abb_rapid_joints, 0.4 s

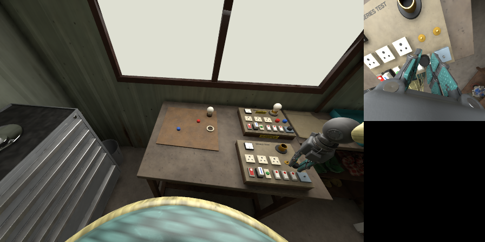R joints 163 54 -8 129 105 47 73, 511 -453 123, 1 1 -100, -59 -81 -2, 23. Torso joints 640. Base. Camera 130 10 691, 70 12 -71, 17 -99 0
MoveAbsJ [162.7,53.6,-7.6,129.2,104.7,47.4,72.6], vmax, fine, tool0;
g_MoveTo 23.2;
Set_torso [640.0];
Set_base [0.0,0.0,0.0];

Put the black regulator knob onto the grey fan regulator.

MoveAbsJ [163.7,46.5,-19.5,127.9,110.5,36.9,62.4], vmax, fine, tool0;
g_MoveTo 12.2;
